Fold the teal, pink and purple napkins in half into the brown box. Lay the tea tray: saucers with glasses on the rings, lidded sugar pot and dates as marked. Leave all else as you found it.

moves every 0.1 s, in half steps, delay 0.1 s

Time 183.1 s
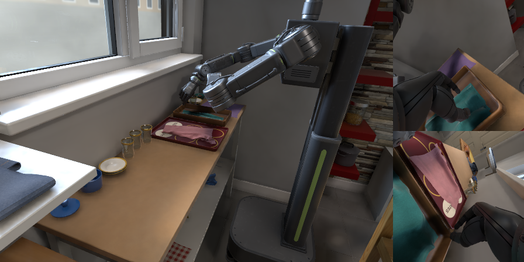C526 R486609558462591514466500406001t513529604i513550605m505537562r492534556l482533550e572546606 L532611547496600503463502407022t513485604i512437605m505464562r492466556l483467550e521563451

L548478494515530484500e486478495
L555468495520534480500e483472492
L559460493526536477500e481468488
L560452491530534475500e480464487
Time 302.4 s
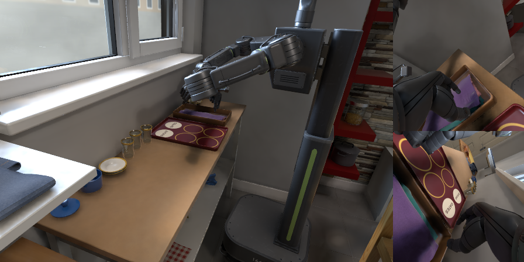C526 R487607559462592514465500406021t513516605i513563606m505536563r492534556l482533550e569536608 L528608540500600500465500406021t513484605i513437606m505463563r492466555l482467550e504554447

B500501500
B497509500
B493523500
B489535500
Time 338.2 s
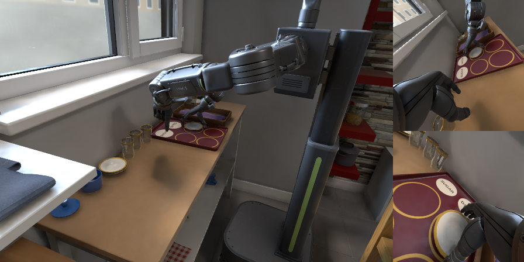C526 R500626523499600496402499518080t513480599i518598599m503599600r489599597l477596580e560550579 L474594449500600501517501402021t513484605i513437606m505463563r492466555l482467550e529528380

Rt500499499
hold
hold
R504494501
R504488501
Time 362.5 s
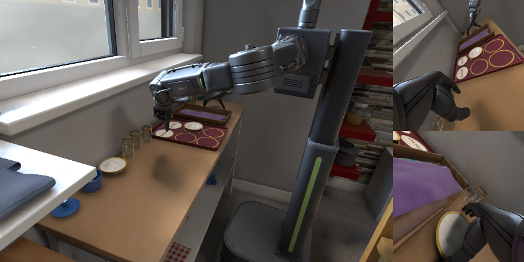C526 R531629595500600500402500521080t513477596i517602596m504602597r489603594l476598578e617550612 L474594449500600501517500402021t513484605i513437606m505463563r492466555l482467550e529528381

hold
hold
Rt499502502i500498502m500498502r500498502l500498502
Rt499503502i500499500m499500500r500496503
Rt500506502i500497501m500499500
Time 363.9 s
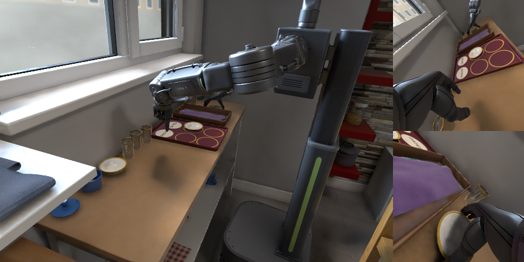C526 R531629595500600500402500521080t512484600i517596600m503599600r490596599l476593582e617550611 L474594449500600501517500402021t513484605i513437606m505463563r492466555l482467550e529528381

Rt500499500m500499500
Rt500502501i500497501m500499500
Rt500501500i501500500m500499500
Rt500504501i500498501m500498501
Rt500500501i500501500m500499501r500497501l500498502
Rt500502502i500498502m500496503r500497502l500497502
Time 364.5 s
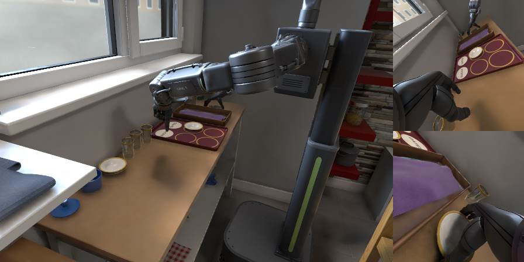C526 R531629595500600500402500521080t512485601i517593602m503596601r490595599l477593582e617550611 L474594449500600501517500402021t513484605i513437606m505463563r492466555l482467550e529528381

hold
Rt500504501m500499500
Rt500503501i500497501m500498501r500497501l500498502
Rt500503501i500495502m500499500r500494501l500496503
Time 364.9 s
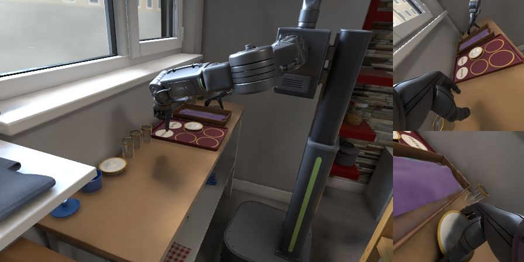C526 R531629595500600500402500521080t512486602i518593602m503594603r490593601l477590584e617550611 L474594449500600501517501402021t513484605i513437606m505463563r492466555l482467550e529528381

Rt500507503i500493503m500498501r500494501
Rt500510503
hold
Rt501510503
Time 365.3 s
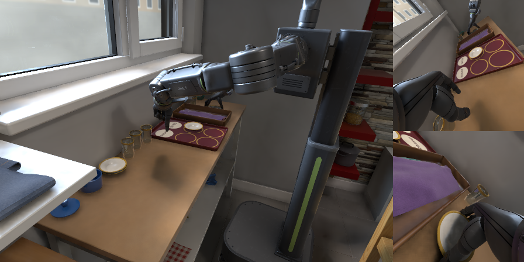C526 R531628595500600500402500521080t512487602i518592603m503592604r489588602l477586587e617550612 L474594449500600501517501402021t513484605i513437606m505463563r492466555l482467550e529528381

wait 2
R502500501
R503498502500502500500
R502494504
R504490505
R502488504
R503488502
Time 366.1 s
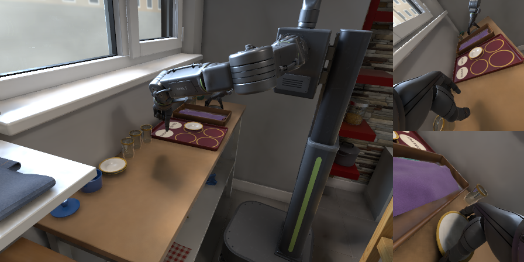C526 R531628595500600500402500522080t513487602i518592603m503592604r489588602l477586587e618549612 L474594449500600501517500402021t513484605i513437606m505463563r492466555l482467550e529528381

hold
hold
R502498501498500499500
hold
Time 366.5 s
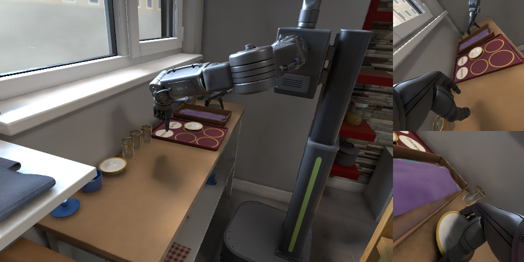C526 R531627595500600500402500522080t513487602i518592603m503592604r489588602l477586587e618549612 L474594449500600501517500402021t513484605i513437606m505463563r492466555l482467550e529528381

hold
R501498498500500500500
hold
hold
hold
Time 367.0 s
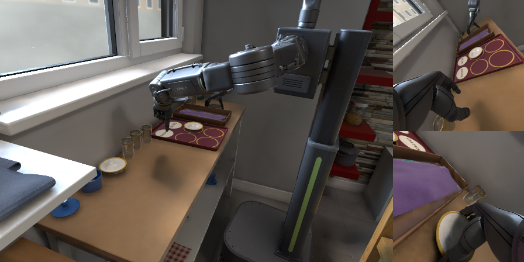C526 R531627595500600500402500522080t513487602i518592603m503592604r489588602l477586587e618549612 L474594449500600501517500402021t513484605i513437606m505463563r492466555l482467550e529528381

hold
hold
Rt499509503i499495502r501498501
hold
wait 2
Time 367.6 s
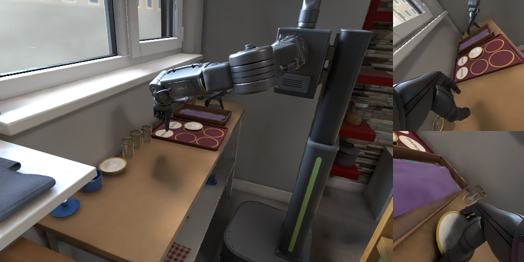C526 R531627595500600500402500522080t512487602i518592603m503592604r490588602l477586587e618549612 L474594449500600501517500402021t513484605i513437606m505463563r492466555l482467550e529528381

Rr501499500
hold
hold
hold
hold
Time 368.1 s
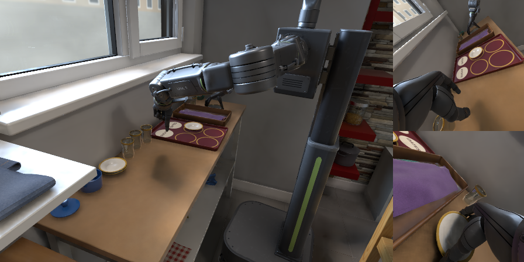C526 R531627595500600500402500522080t512487602i518592603m503592604r490588602l477586587e618549612 L474594449500600501517500402021t513484605i513437606m505463563r492466555l482467550e529528381

hold
R503496500
R503492500t501509503r500498500
R504484501
R504478501
R504470501
R504466501500498500500
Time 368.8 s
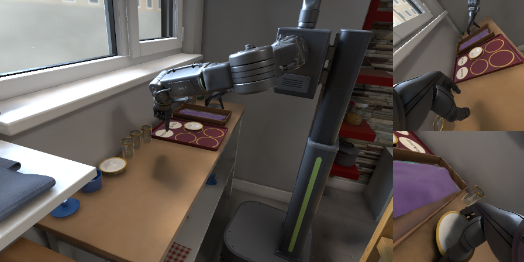C526 R531625595500600500402500522080t513487602i518592603m503592604r490587602l477586587e619547612 L474594449500600501517500402021t513484605i513437606m505463563r492466555l482467550e529528381

R504464495
R503464490502496501500
R501470476500494500500
R499474462500490500500
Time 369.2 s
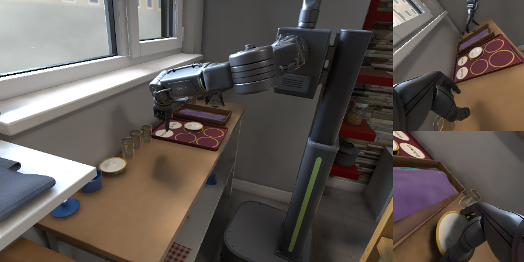C526 R532619594500600500402500520080t513487602i518592603m503592604r490588602l477586587e620545613 L474594449500600501517500402021t513484605i513437606m505463563r492466555l482467550e529528381

R497478445500488500500
R494482432500484500500
R495486425500484500500
R493490421500482500500e470508497
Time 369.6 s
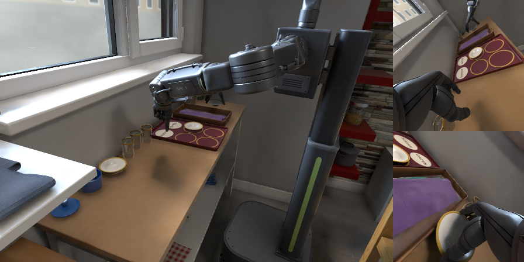C526 R531616587500600500401500514080t513487602i518592603m503592604r490588602l477586587e618546613 L474594449500600501517500402021t513484605i513437606m505463563r492466555l482467550e529528381

R494494419499482502500e465508496
R496496421499480502500e464508495
R497498419500480500500i499496501r501497501e465516493
R497498419500480500500e463516492
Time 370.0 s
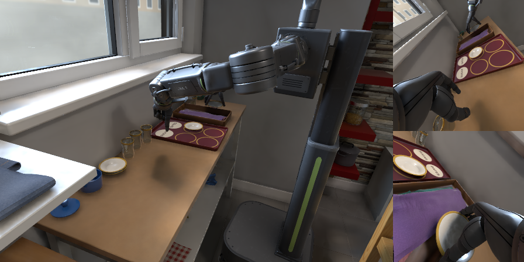C526 R530615575500600500400500504080t513487602i518592603m503592604r490588602l477586587e613547612 L474594449500600501517500402021t513484605i513437606m505463563r492466555l482467550e529528381

R497500419500480500500
R497500419500480500500
R497500419500480500500t498508502i501497501m500497501r500497501l500499501
R499498420500480500500i501500500m500496501
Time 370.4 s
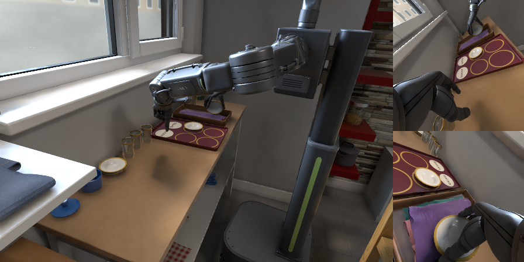C526 R529615562500600501400500494080t513489603i517585605m503593604r490588602l477586587e607550610 L474594449500600501517500402021t513484605i513437606m505463563r492466555l482467550e529528381

R497498419499480502500
R497498419499480502500i500501500
R497498419499480502500
R497498419500482500500t498505502m500497501r501498501
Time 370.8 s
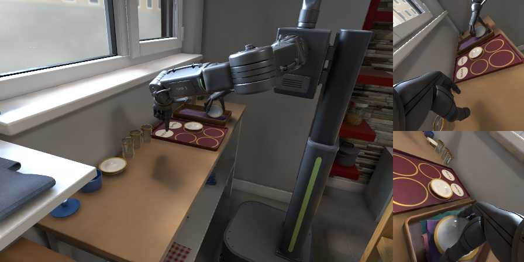C526 R528615548499600500402500482080t513490603i518584606m503593604r489589602l477585588e600554607 L474594449500600501517500402021t513484605i513437606m505463563r492466555l482467550e529528381

R497498422500482500500t498503501i500502500m500498501e447516474
R499500420498482499500t500505502m500497501e445514473
R497502422498482499500t502506502i500501500
R496502424500482500500t503510503i500499500r501500500l500499500
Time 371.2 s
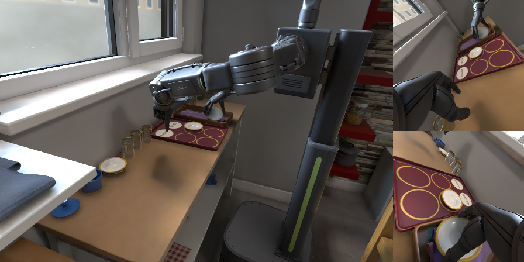C526 R527615536500600500404500473080t511492604i518584606m503590605r490588603l477585588e592556603 L474594449500600501517500402021t513484605i513437606m505463563r492466555l482467550e529528381

R497504429500484500500t502499500i500504499m500498501l500503499
R496504434500486500500t501496499
R497504445500488500500i500504499m500499500l500501500
Rl500501500
